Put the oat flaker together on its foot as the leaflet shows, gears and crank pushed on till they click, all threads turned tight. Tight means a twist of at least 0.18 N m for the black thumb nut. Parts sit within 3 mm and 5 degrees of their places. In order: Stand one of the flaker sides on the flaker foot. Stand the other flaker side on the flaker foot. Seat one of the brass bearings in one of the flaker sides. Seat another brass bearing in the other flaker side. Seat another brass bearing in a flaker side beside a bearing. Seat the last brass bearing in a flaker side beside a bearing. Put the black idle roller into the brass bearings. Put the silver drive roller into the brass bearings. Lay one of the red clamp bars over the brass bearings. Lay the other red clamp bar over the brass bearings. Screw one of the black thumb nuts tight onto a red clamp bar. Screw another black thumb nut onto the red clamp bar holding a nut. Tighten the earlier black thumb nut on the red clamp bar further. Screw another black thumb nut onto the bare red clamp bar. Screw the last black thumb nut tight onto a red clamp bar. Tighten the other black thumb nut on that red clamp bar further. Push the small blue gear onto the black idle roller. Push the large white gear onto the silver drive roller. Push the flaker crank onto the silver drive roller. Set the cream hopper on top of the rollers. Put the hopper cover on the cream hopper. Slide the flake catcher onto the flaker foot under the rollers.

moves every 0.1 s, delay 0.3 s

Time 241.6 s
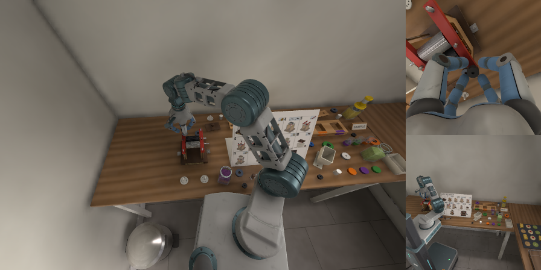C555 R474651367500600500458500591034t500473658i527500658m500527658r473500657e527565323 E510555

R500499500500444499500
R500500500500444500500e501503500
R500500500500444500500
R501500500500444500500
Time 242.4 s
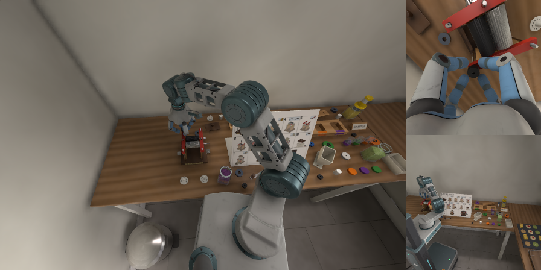C555 R473651367500600500414500450034t500473658i527500658m500527658r473500657e527566323 E510555

R500500500500444500500
R500500500500444500500
R500500500500443500500
R501500500500447500500
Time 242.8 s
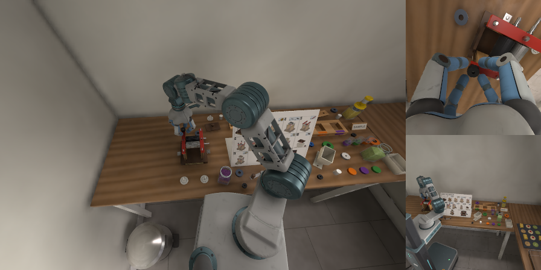C555 R473651367500600500479500402034t500473658i527500658m500527658r473500657e527567322 E510555

R500500500501467500500
R500500500501488500500
R500500500500498500500
hold
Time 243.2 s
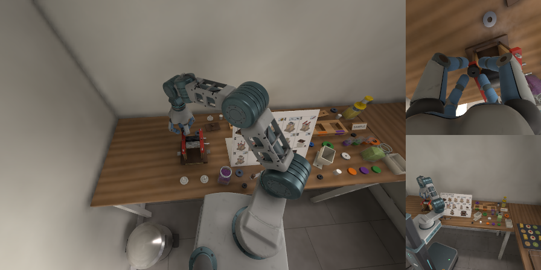C555 R474651367500600500557500418034t500473658i527500658m500527658r473500657e527567323 E510555

hold
Rt500506500i494500500m500494500r505500500
hold
Rt500506500i494500500m500494500r505500500
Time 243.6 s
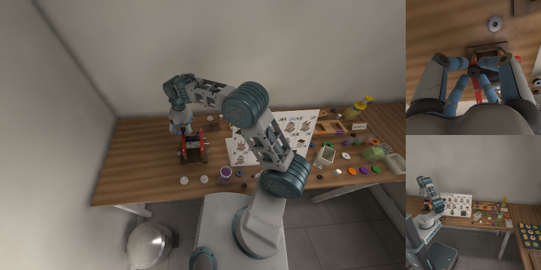C555 R473651367500600500566500425034t500473658i527500658m500527658r473500657e527567323 E510555

Rt500504500i495500500m500496500r505500500
Rt500502499i496500498m500496498r502500499
Rt500505497i492500496m500492496r506500497
Rt500506497i490500495m500490495r508500496
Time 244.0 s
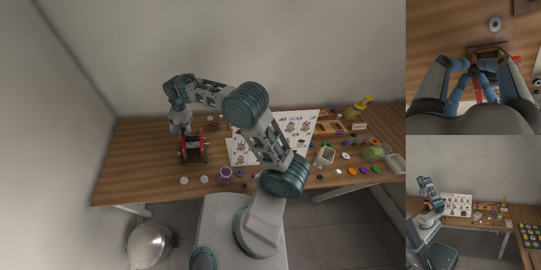C555 R473651367500600500566500425024t500479658i522500658m500521658r477500657e527567323 E510555

R500500500500503500500t500506497m500490495
R500500500500509500500t500506497
R500500500500526500500e502504499
R500499500500543500500
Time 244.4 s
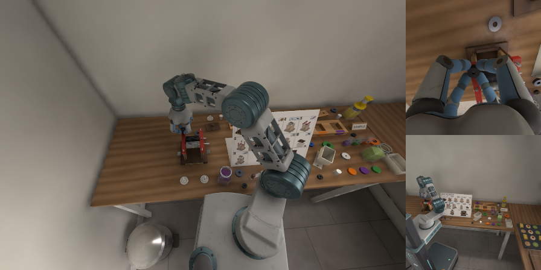C555 R474651367500600500566500425020t500480657i520500657m500520657r480500656e527567323 E510555

R500499499500551500500i490500495m500489495r508500496
R500500500500553500500t500507496i488500494m500488494r509500495
R500499500500553500500t500508496i487500493m500486493r511500495
R500499500500553500500t500509496i486500493
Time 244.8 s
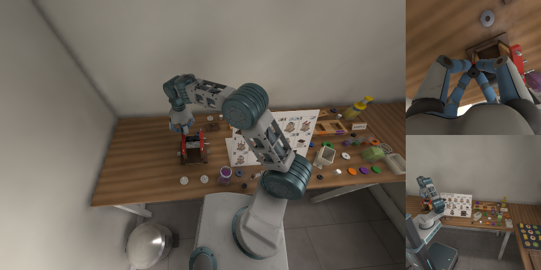C555 R473651367500600500535500406020t500481657i520500657m500520657r481500656e527568323 E510555

R500499500500554500500r511500495
R500499499500554500500
R500499499500553500500e501501499
R500499500500553500500
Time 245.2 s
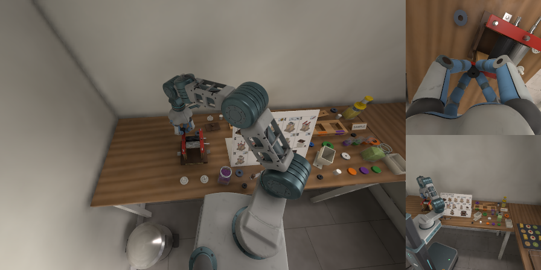C555 R474652367500600500459500409019t500481656i519500657m500519657r481500656e527567323 E510555

R500499500500553500500
R500499500500553500500
R500499500500553501500
R500499500500554501500e501502501
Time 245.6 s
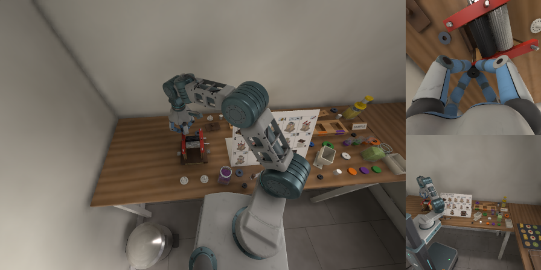C555 R474651367500600500406500465019t500481656i519500657m500519657r481500656e527567323 E510555

R500499500500554500500
R500499500500553500500
R500499500500553500500
R500499500500553500500
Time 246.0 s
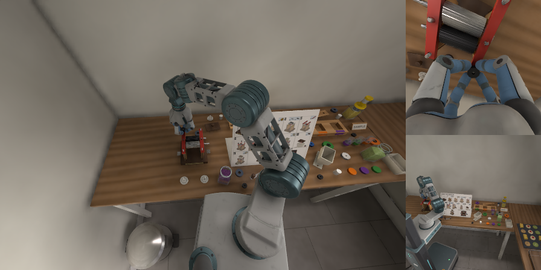C555 R474651367500600500409500542019t500481657i519500657m500519657r481500656e527566323 E510555

R500499500500554500500
R500499500500554500500
R500499500500553501500e502501500
R500499500500553501500
